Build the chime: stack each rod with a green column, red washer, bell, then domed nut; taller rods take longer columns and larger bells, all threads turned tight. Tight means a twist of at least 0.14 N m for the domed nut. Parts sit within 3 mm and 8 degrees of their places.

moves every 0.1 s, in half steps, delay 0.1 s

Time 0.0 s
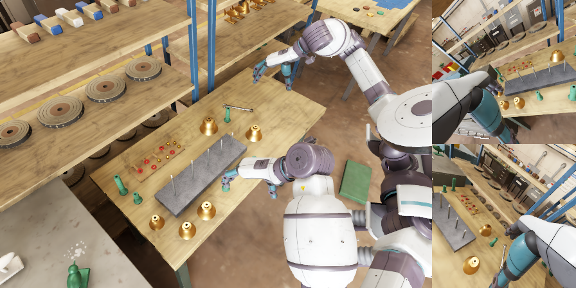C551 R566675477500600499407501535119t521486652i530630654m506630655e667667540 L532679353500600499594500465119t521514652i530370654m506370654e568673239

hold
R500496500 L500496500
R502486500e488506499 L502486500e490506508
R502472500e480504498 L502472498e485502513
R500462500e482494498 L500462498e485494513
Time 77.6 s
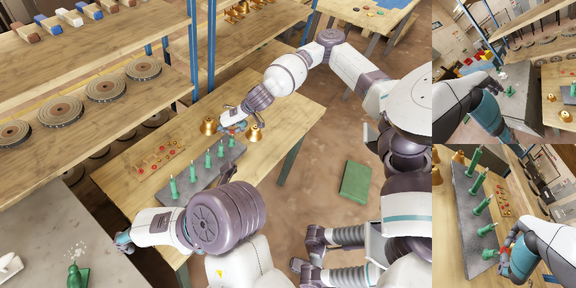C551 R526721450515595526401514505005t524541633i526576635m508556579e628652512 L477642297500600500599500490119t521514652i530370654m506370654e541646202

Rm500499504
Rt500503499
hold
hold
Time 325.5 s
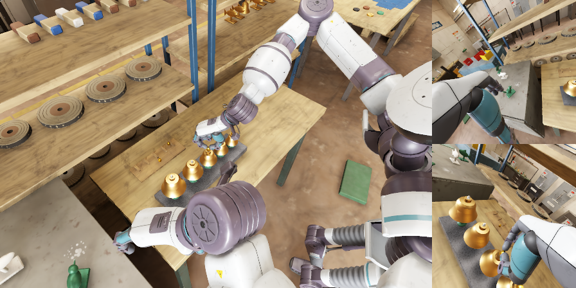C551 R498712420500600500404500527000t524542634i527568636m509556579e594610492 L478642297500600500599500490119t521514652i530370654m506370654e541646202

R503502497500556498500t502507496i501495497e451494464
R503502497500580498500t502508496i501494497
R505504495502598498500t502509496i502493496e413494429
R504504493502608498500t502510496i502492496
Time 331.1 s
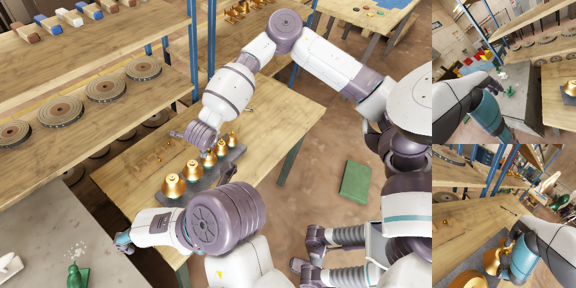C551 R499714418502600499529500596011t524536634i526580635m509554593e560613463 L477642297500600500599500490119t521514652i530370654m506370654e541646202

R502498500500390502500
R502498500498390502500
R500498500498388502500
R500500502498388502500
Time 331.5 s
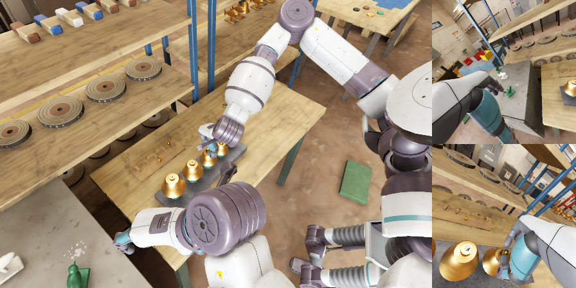C551 R499714418502600500452501588011t524536634i526580635m509554593e571608473 L477642297500600500599500490119t521514652i530370654m506370654e541646202

R500500502497390503500e593504578
R502500500497404503500e587512571
R502498500497424503500
R502500500498454502500e547520539
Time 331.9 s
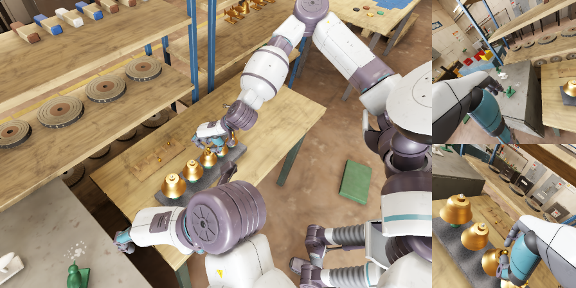C551 R499714419501600501406500533011t524536634i526580635m509554593e588608488 L478642297500600500599500490119t521514652i530370654m506370654e542646202

R500500500
hold
hold
Ri500499500
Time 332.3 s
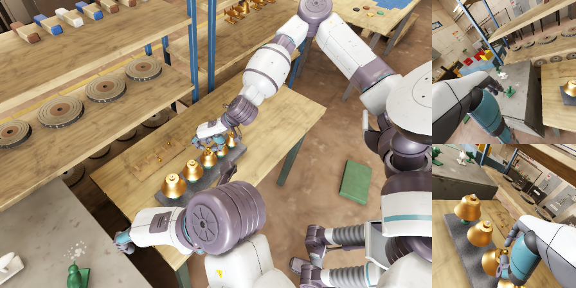C551 R498714419500600501402500520011t524536634i526580635m509554593e593610492 L477642297500600500599500490119t521514652i530370654m506370654e541646202

Rt500503500i501495500
R500500500498502500500t500504500
Ri501495500
R498502500500504500500t500503500i500495500
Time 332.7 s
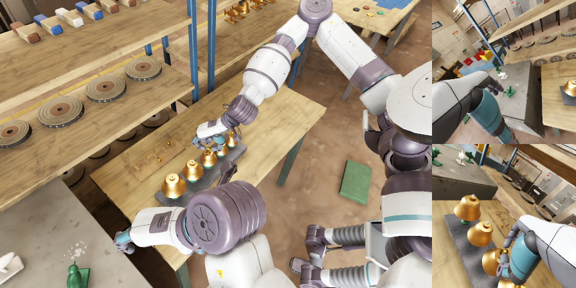C551 R498714419500600500402500521006t524539634i527576635m509554593e593611493 L478642297500600500599500490119t521514652i530370654m506370654e541646202

Rt500503499i500495500
R500500500500506500500t500503500i500495500
R500500500500512500500t500504500i501495500
R500500500500520500500t500501498i500498498
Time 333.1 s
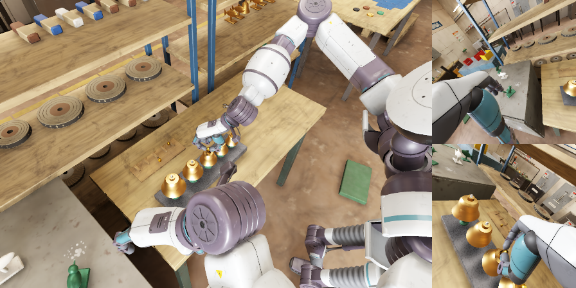C551 R498714419500600500403500525001t524542634i527571636m509554593e593611492 L477642297500600500599500490119t521514652i530370654m506370654e541646202

R500500500500536500500t501504497i501495496m500500496
R502502500500556500500t501508496i501492495e455492465
R502502500502578498500t501507497m500500496
R502502498502596498500t501508497i502491496m500500496
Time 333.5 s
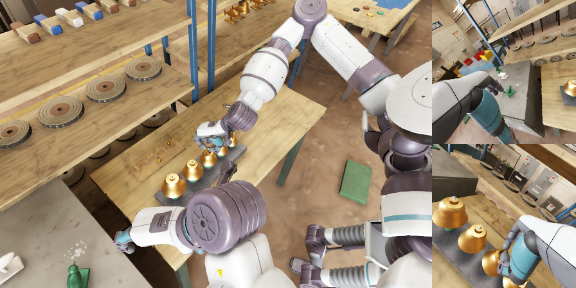C551 R498714419500600499416500554000t524542633i527570635m509554589e587611489 L478642297500600500599500490119t521514652i530370654m506370654e541646202

R502502498502606498500m500500496e414506427
R502502498502608498500m500500496
R502504498502608498500m500500496
R500504498502608498500e437532443
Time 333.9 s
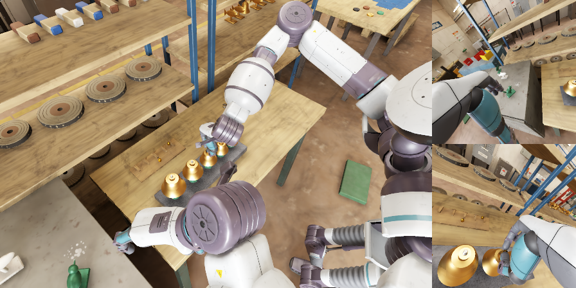C551 R499714419500600499477501597000t524543633i528570636m509555584e571612476 L477642297500600500599500490119t521514652i530370654m506370654e541646202

R501504496503608497500m500500496e444518440
R501504496501608496500e455504445
R501504496501608496500e466506458
R500504498500608498500m500501498
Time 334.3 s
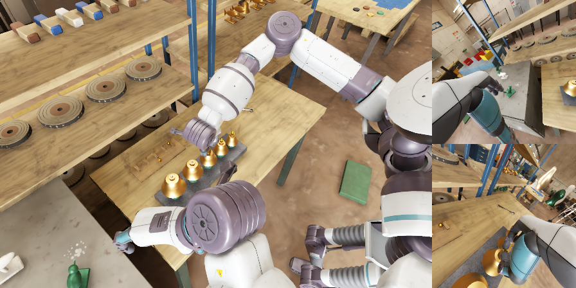C551 R499714418500600499553501585000t524543633i528570636m509555580e561615465 L477642297500600500599500490119t521514652i530370654m506370654e541645202

R500504498500608498500
R500504498500608498500
R500504498498608498500e509528523
R498504498498608500500
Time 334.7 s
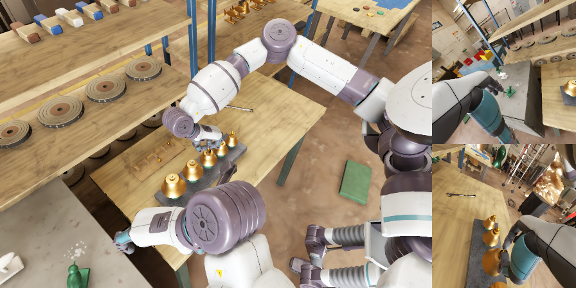C551 R499714418500600500597500523000t525542633i528570636m509556578e558621464 L477642297500600500599500490119t521514652i530370654m506370654e541646202

R498504498498608500500
R498504498498608500500
R498504500498610500500
R498504500498610502500
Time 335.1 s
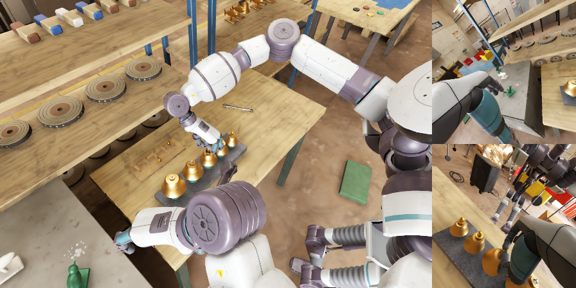C551 R499714417500600500585500447000t525542633i528570636m509556578e564625473 L478642297500600500599500490119t521514652i530370654m506370654e542645201

R498504500498608502500
R498504502498608502500
R498504502498610502500
R500504502498610502500e587458552
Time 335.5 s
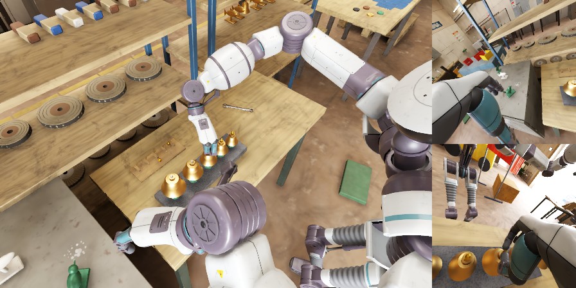C551 R498714418501600501522501402000t524542633i528570636m509556578e579625487 L478642297500600500599500490119t521514652i530370654m506370654e542645201

R500504502497604503500
R500504500497596503500
R500504500497582503500
R500504500500564502500
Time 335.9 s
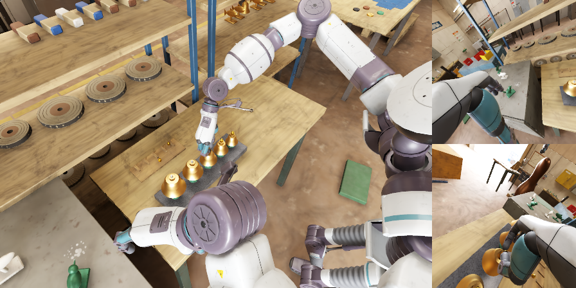C551 R498714418500600500451500413000t524542632i528570636m509556578e593612493 L478642297500600500599500490119t521514652i530370654m506370654e542645202

R500504500500540502500e503430470
R500504500500518502500
hold
hold
